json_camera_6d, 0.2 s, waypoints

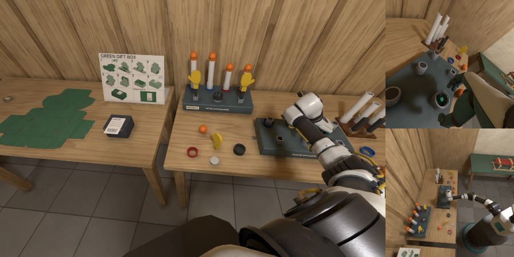R 558 27 765, 7 65 76, 99 2 -11, 62, tips 15 5 123, 24 82 125, 6 82 125, -10 41 61, -21 39 55. Base. Head -25 48. Camera 721, 0 -66 -75
{"arm": {"position": [0.558, 0.027, 0.765], "rotation": [0.088, -0.760, 0.644, 0.994, 0.021, -0.110], "gripper": 0.062, "thumb": [0.015, 0.005, 0.123], "index": [0.024, 0.082, 0.125], "middle": [0.006, 0.082, 0.125], "ring": [-0.010, 0.041, 0.061], "little": [-0.021, 0.039, 0.055]}, "base": [0.000, 0.000, 0.000], "head": [-0.435, 0.839]}

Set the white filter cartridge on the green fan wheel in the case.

{"arm": {"position": [0.514, 0.017, 0.744], "rotation": [0.018, -0.762, 0.648, 0.998, -0.024, -0.057], "gripper": 0.059, "thumb": [0.015, 0.010, 0.124], "index": [0.024, 0.083, 0.125], "middle": [0.006, 0.084, 0.125], "ring": [-0.010, 0.041, 0.063], "little": [-0.021, 0.039, 0.057]}, "base": [0.000, 0.000, 0.000], "head": [-0.435, 0.839]}
